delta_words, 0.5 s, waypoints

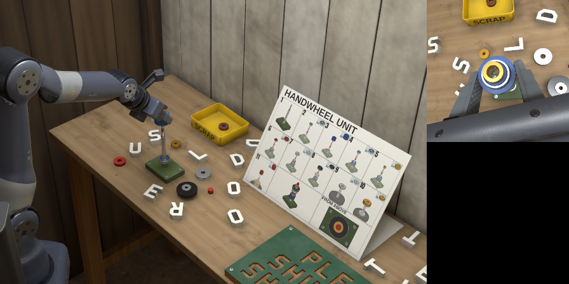R -142 1132 1570, 40 77 50, 78 0 -63, 43. Base. Camera 2153, 0 61 79, 100 0 0

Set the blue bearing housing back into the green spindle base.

R left 1 down 80 near 1 close 10 B500500500
